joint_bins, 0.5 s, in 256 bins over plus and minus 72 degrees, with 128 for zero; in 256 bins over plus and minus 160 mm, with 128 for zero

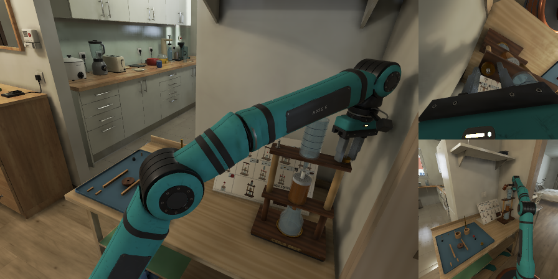R joints 69 23 50 0 107 -85, 349 -740 361, 0 0 -100, -28 96 0, 38. Base. Camera -217 -338 676, 90 -1 -44, 1 -100 4

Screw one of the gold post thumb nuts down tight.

128 128 128 128 128 127 44 128 128 128
